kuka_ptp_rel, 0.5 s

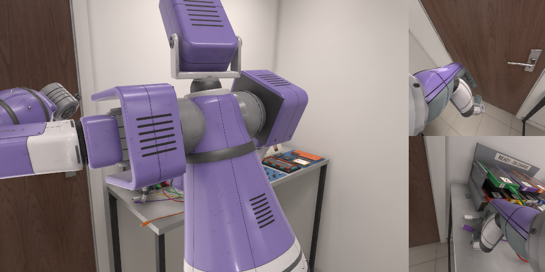R joints 36 12 -36 98 -9 -84 75, 507 -78 865, 12 21 -97, 82 -57 -2, 9, tips 18 30 107, 18 64 108, 6 43 74, -10 40 66. L joints 93 76 -68 140 54 -93 111, 420 262 1132, 24 -25 -94, -71 -71 0, 12, tips 18 -28 106, 18 -66 108, 6 -44 74, -10 -40 66. Torso joints 504. Base. Camera -469 435 1428, 74 -62 -27, -64 -77 1

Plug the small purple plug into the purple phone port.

R: PTP_REL {A1 1.42, A2 -0.59, A3 -1.42, A4 -5.40, A5 1.38, A6 5.39, A7 -1.27}
R: GRIP(8.8)
L: GRIP(12.5)
